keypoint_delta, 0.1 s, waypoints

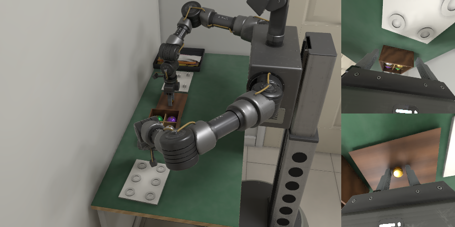R -36 1088 1526, 0 100 0, 20 0 98, 40. L -96 1029 1101, 9 82 57, -99 0 15, 100. Base. Camera 1120, -2 61 79, 100 4 0

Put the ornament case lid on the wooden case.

R500500500508500539492500461 L500499501500501498500501499
